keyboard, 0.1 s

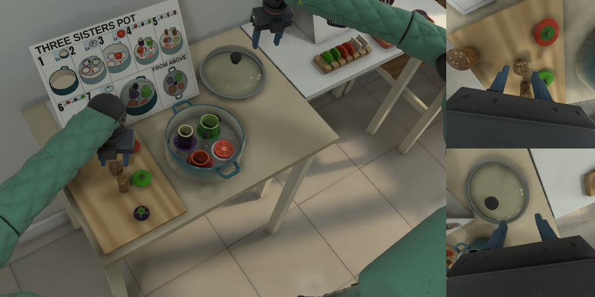R 227 955 1019, 0 100 0, 95 0 30, 58. L -177 1051 636, 0 100 0, 100 0 3, 47. Base. Camera 1917, 9 83 55, 99 -10 0

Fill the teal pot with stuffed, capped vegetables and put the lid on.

L> f6 x3
